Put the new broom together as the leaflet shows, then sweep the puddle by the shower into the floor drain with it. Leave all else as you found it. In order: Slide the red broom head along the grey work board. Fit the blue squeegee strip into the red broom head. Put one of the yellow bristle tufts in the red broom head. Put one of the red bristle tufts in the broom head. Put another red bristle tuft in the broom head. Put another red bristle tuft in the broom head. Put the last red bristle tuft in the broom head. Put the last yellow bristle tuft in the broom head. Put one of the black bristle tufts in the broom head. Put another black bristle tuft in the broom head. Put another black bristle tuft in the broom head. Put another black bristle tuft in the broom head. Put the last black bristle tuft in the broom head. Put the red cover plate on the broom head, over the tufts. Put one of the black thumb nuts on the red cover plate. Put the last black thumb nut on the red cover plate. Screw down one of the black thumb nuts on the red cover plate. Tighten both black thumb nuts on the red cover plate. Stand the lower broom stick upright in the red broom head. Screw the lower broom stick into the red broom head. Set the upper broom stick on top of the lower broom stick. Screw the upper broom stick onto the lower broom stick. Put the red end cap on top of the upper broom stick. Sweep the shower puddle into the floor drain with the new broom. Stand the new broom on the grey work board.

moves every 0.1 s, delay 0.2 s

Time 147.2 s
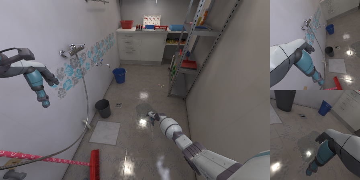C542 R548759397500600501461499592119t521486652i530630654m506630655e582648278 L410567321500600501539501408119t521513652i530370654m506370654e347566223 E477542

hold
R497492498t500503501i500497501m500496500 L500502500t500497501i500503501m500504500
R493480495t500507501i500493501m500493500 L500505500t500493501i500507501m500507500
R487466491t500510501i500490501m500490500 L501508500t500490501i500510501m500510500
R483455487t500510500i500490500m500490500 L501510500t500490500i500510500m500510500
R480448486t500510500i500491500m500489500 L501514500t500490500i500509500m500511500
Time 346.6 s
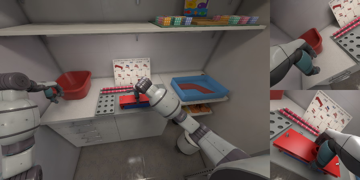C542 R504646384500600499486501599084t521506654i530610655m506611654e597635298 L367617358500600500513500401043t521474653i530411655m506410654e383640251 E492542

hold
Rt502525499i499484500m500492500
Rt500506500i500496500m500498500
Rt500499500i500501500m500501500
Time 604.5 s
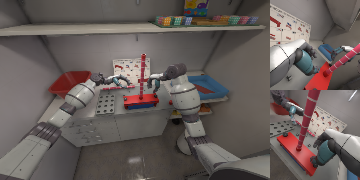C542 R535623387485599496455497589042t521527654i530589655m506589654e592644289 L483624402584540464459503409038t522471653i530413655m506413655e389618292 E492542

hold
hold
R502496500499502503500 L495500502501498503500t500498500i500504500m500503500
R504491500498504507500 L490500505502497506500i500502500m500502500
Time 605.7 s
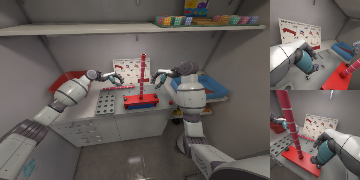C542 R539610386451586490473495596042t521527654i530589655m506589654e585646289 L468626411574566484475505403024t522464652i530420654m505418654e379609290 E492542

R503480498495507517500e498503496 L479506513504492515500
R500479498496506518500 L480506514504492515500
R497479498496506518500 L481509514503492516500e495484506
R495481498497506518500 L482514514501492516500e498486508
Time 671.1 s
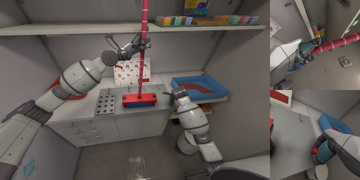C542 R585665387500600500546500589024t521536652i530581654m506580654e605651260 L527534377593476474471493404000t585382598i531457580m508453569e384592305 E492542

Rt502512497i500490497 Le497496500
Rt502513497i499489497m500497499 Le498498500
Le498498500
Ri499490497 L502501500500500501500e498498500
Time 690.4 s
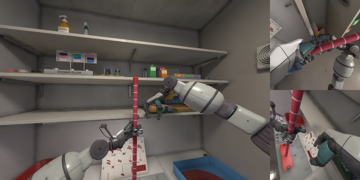C498 R532545407501600500420501560052t521522653i529594655m506595654e626545327 L516551380595477481479493403000t585382598i531457580m508453570e378609297 E488498

R501564505m499502501e511525494
R500558504499501500500e511521493
R501557501499502500500e511521492
R501555498e510521492
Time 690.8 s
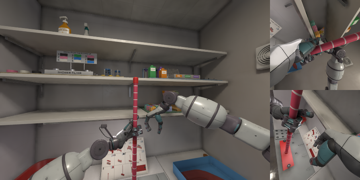C498 R532568409501600500420500559052t521522653i529594655m506594654e632555325 L516551380595477481479493402000t585382598i531457580m508453569e378609297 E488498

R501546498e507517493
R501538499500501500500e506513495
R500524500
hold
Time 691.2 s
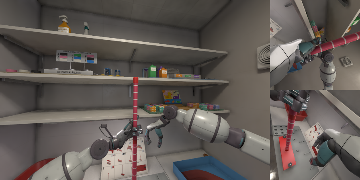C498 R532592409501600500421501561052t521522653i529594655m506595655e636564321 L516551380595477481479493403000t585382598i532457580m508453569e378609297 E488498

hold
hold
hold
R501500500
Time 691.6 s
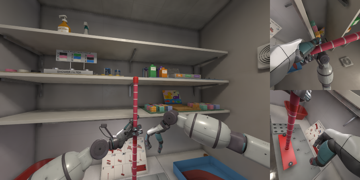C498 R532595408501600500421501561052t521522653i529594655m506595655e637564320 L516551380595477481479493403000t585382598i532457580m508453569e378609297 E488498

hold
hold
Re498509501
Re496519502
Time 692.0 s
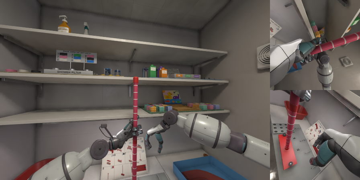C498 R532595408501600499421501561052t521522653i529594655m506595655e636565321 L516551380595477481479493403000t585382598i532457580m508453569e378609297 E488498

Re494526504
R500501500e493527504
Re492528505
Re490528504
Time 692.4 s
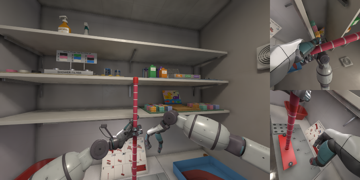C498 R532595409500600500421501561052t521522653i529594655m506595655e635571322 L516551380595477481479493403000t585382598i532457580m508453569e379609297 E488498

Re489529505
Re487529505
Re485530505
Re483530505
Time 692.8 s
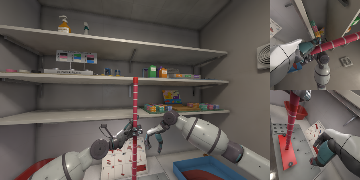C498 R532595409500600500421500562052t521522653i529594655m506595655e631582323 L516551380595477481479493403000t585382598i531457580m508453570e378609297 E488498

Re481530505
R499502499e479531506
Re477531506
Re475530506
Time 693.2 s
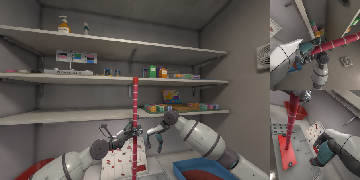C498 R532596409500600500421500562052t521522653i529594655m506595655e625595325 L516552380595477481479493403000t585382598i532457580m508453569e378609297 E488498

Re472530506
Re470529506
Re468528506
Re466526506
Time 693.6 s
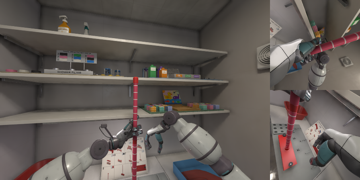C498 R532596409500600500421500562052t521522653i529594655m506595655e615607327 L516551380595477481479493403000t585382598i532457580m508453569e378609297 E488498

Re463524506
Re462523506
Re460521506
Re459519505
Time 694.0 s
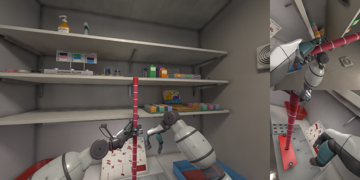C498 R533596409500600500421500562052t521522653i529594655m506595655e598621330 L516551380595477481479493403000t585382598i532457580m508453569e378609297 E488498

Re458515505
R498499500500499499500e466510504
Re482505503
hold
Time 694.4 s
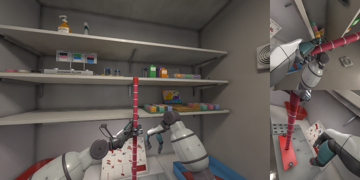C498 R533596409500600500421500562052t521522653i529594655m506595655e582628331 L516551380595477481479493403000t585382598i532457580m508453569e379609297 E488498

hold
hold
E501506
E505526
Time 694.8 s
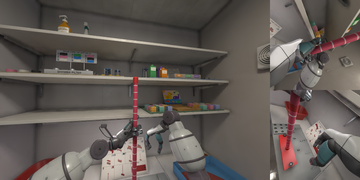C498 R532596409500600500421501561052t521522653i529594655m506595655e581628331 L516551380595477481479493403000t585382598i532457580m508453569e378609297 E488498

E511558
E518593
E525623
E529642
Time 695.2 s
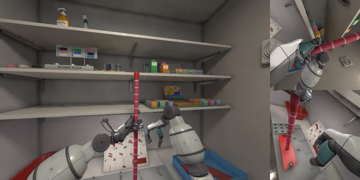C502 R535594407501600500422501563052t521522653i529594655m506595655e583626330 L518550379595477480477493403000t585382598i532457580m508453569e380607298 E489502

E530648
E528639
E523617
E516583
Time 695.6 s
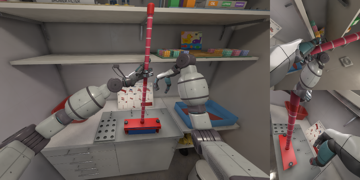C537 R557580401500600500430501572052t521522653i529594655m506595655e595613318 L537536375592477468466493406000t585382598i532457580m508453569e389594312 E496537

hold
hold
hold
hold
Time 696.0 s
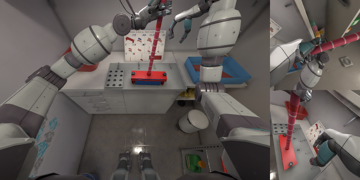C557 R568573400500600500435501576052t521522653i529594655m506595655e600606315 L546529375590477462460493409000t585382598i532457580m508453569e395587322 E500557

hold
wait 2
R501502493504502502500t500503500i500496500m500496500e511507489
R502505486508504503500t500505500i500494500m500494500e523515475
R505510478512506505500m500494500e534524459
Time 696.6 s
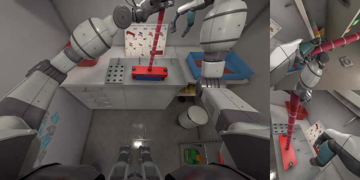C558 R569573400500600500436500576052t521522653i529594655m506595655e602606313 L547529375589477462459493409000t585382598i532457580m508453569e395586323 E500558

R505511472515507507500t500504500i500496500m500496500e529532450 L502498498
R504514469517507509500t500501500m500499500e516542445 L501493499500500501500
R502514469518507509500t501508499i500494499m500497499e502548445 L501486499
R502514470517508508500t500501500i500499500m500499500e493549443 L499479500
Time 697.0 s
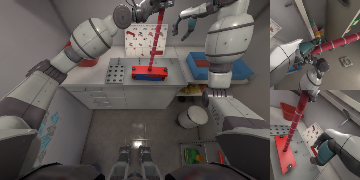C558 R569576394495599515442485580041t521527653i529588655m506588655e611614301 L547529376589477462459493409000t585382598i532457580m508453569e395587323 E500558

R502514469517508508500t500503500i500498500m500498500e486548442 L498475498500499501500
R503513470517508508500t500498500i500502500m500501500e480545441 L497475492501497501500
R503515471516507507500t500499500e475542441 L496480485501496502500e485475501
R502513473515507507500m500501500e470537443 L495485478501495502500
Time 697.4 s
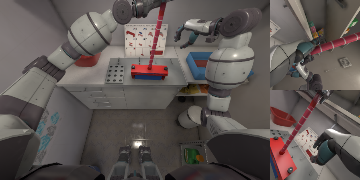C558 R570581381486589543455456578035t522531653i529585655m506586655e608637272 L547521375589475463460492409000t585382598i531457580m508453569e392577325 E500558

R501513474514507506500e466534442 L494492475500493502500
R501516475515507507500e461532439 L493497474500492501500
R501516473516507507500e454530434 L492497472500491501500
R502516471517508507500e456524426 L492496470501491501500
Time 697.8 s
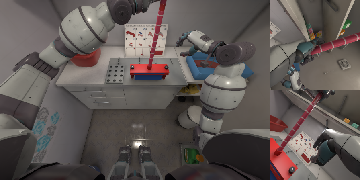C558 R571585372483579560466439571037t522530653i529586654m506587654e598648255 L545517368592476469466492406000t585382598i531457579m508453569e391580323 E500558

R502515470518508507500e471513416 L492496468501490501500
R502516470518508508500e488501410 L493497467501491501500
R502518471517508508500e500492411 L494498468501491501500
R501516474516507507500e504487422 L495497471501492501500
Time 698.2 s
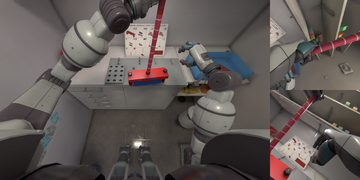C558 R572590361483561578480421557037t522530653i529586654m506587654e583658225 L541516357595475481479492403000t585382598i531457579m508453569e398599317 E500558

R500514480513505506500e502487443 L495499478500493501500
R500509488509504504500e500491465 L496498485500495501500
R500505495e499496484
hold
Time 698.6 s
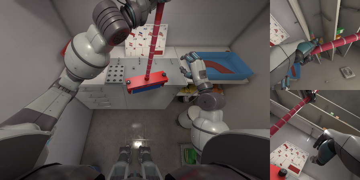C558 R572595352486541590493409540037t522530653i529586654m506587654e583654195 L538516347596474493490492401000t585382598i531457579m508453569e403609314 E500558

hold
L501499499
hold
hold
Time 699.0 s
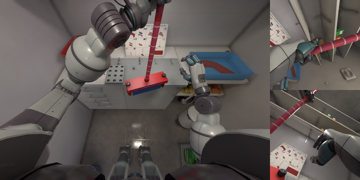C558 R573596350488538592495407537037t522530653i529586654m506587654e583653191 L538516346596473495493492401000t585382598i531457579m508453569e405611313 E500558

R499500499
R499500499 L501499499
hold
R500500499
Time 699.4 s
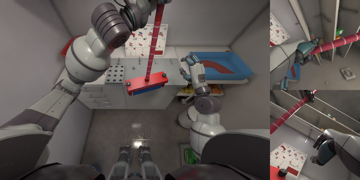C558 R572596350487538592495407537037t522530653i529586654m506587654e583653191 L538516345596473495492492401000t585382598i531457579m508453569e405611313 E500558

L500498499
hold
hold
hold
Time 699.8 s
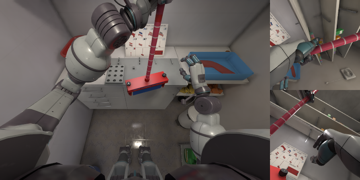C558 R572596350487538592495407537037t522530653i529586654m506587654e582653191 L538516345596473495492492401000t585382598i531457579m508453569e405611313 E500558

hold
L500499499500500502500
hold
hold
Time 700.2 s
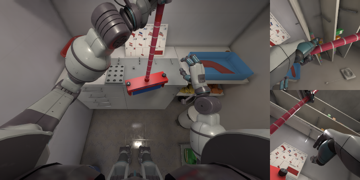C558 R572596350487538592495407537037t522530653i529586654m506587654e582653191 L538516345596473495492492401000t585382598i531457579m508453569e405611313 E500558

hold
hold
B500500502
B499500503
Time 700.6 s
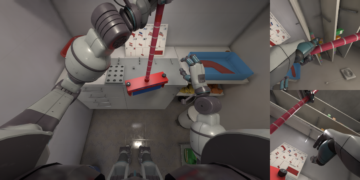C558 R572596350487538592495407537037t522530653i529586654m506587654e582653191 L538516345596473495492492401000t585382598i531457579m508453569e405611313 E500558

B499500505
B499500507
B499501509
B498501510
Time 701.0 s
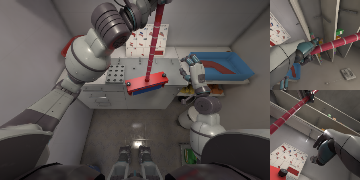C558 R572596350487538592495407537037t522530653i529586654m506587654e582653191 L538516345596473495492492401000t585382598i531457579m508453569e405611312 E500558

B498501511
L500498499 B498500513
B498500515
B498501516
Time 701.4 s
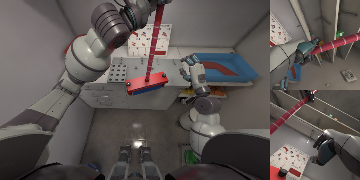C558 R572596350487538592495407537037t522530653i529586654m506587654e583653191 L538516345596473495492492401000t585382598i531457579m508453569e405611312 E500558

B498501516
B497501517
B497501518
B497501519
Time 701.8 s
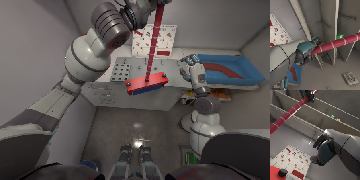C558 R572596350487538592495407537037t522530653i529586654m506587654e582653191 L538516345596474495492492401000t585382598i531457579m508453569e405611313 E500558

B497501519
B497500519
B497501519
B497501518
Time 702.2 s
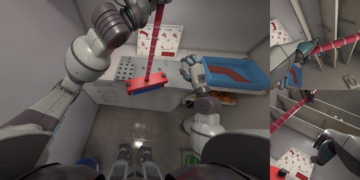C558 R572596350488538592495407537037t522530653i529586654m506587654e582653191 L538516345596474495492492401000t585382598i531457579m508453569e405611313 E500558

B497501518
B497500517
B498501517
B498501516
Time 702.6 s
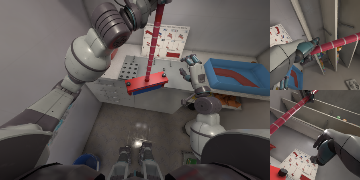C558 R572596350487538592495407537037t522530653i529586654m506587654e582653191 L538516345596473495492492401000t585382598i531457579m508453569e405611313 E500558

B498501515
B498500514
B498500512
B498500511
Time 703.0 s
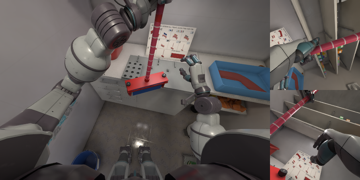C558 R572596350487538592495407537037t522530653i529586654m506587654e582653191 L538516345596474495492492401000t585382598i531457579m508453569e405611313 E500558

B498501509
B499501508
B499501505
B500500504
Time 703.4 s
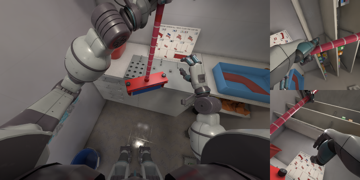C558 R572596350487538592495407537037t522530653i529586654m506587654e582653191 L538516345596474495492492401000t585382598i531457579m508453569e405611313 E500558

hold
hold
hold
B499500501
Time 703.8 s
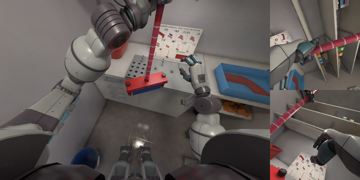C558 R572596350487538592495407537037t522530653i529586654m506587654e583653191 L538516345596473495492492401000t585382598i531457579m508453569e405611313 E500558

B499500502
B499500503
B500500503
B500500504
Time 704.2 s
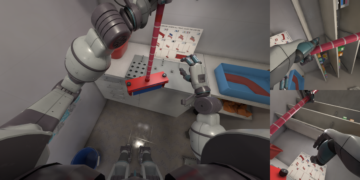C558 R572596350487538592495407537037t522530653i529586654m506587654e583653191 L538516345596473495492492401000t585382598i531457579m508453569e405611313 E500558

B500500505
B499501505
B499501505
B499500506
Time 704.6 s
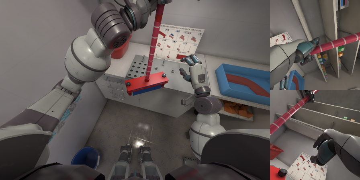C558 R572596350487538592495407537037t522530653i529586654m506587654e582653191 L538516345596474495492492401000t585382598i531457579m508453569e405611313 E500558

B499500507
B499500507
B499501507
B499500508
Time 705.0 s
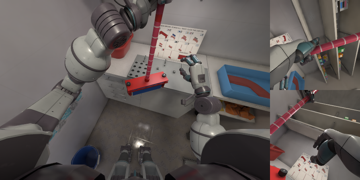C558 R572596350487538592495407537037t522530653i529586654m506587654e583653191 L538516345596473495492492401000t585382598i531457579m508453569e405611313 E500558

B498500508
B498500509
B498501509
B499501509
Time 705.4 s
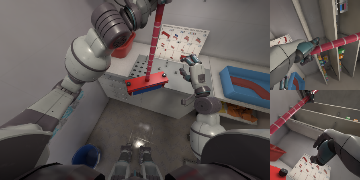C558 R572596350487538592495407537037t522530653i529586654m506587654e583653191 L538516345596473495492492401000t585382598i531457579m508453569e405611312 E500558

B499501509
B499500509
B499500510
B498500510
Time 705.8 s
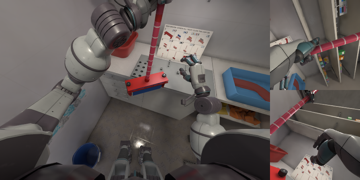C558 R572596350487538592495407537037t522530653i529586654m506587654e583653191 L538516345596473495492492401000t585382598i531457579m508453569e405611312 E500558

B498501510
B498501509
B499500509
B499500510
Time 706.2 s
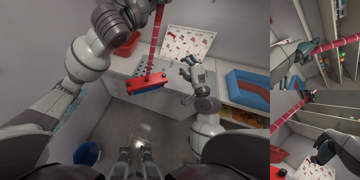C558 R572596350487538592495407537037t522530653i529586654m506587654e582653191 L538516345596474495492492401000t585382598i531457579m508453569e405611313 E500558

B499500510
B498501509
B498501508
B499501508
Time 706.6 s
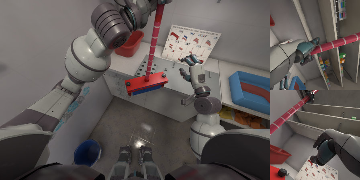C558 R572596350487538592495407537037t522530653i529586654m506587654e582653191 L538516345596474495492492401000t585382598i531457579m508453569e405611313 E500558

B499500509
B499500508
B499500508
B499500507
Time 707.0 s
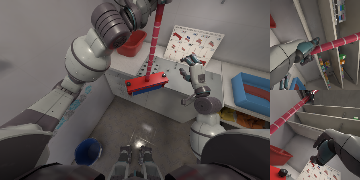C558 R572596350488538592495407537037t522530653i529586654m506587654e583653191 L538516345596473495492492401000t585382598i531457579m508453569e405611312 E500558

B499500507
B499500506
B499501505
B499501505
